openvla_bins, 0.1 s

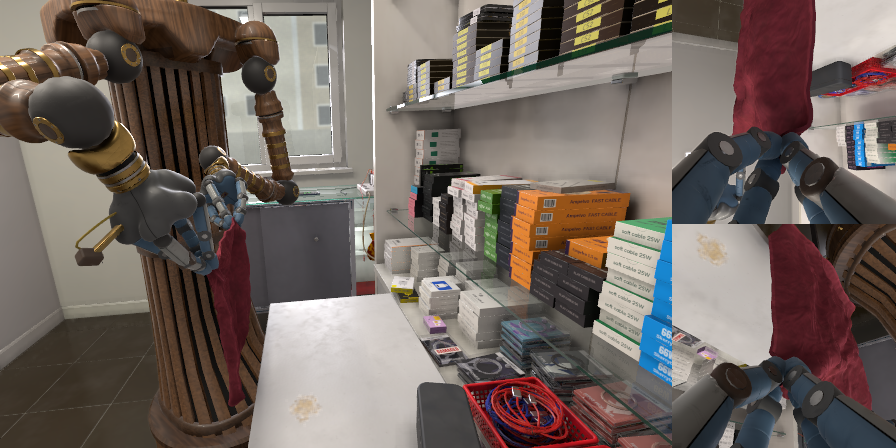R -230 65 604, 29 70 66, -35 -56 75, 3, tips 0 -9 181, 8 2 183, 1 14 184, -12 -2 184. L -265 -8 910, 40 68 -61, 49 41 77, 0, tips 0 8 183, 12 -2 180, 1 -11 184, -13 2 182. Camera 1273, -4 -97 -24

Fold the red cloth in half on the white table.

135 138 132 128 128 128 0 128 128 128 128 128 128 128 128 128 128 128 128 135 138 131 130 127 130 0 128 128 128 128 128 128 128 128 128 128 128 128
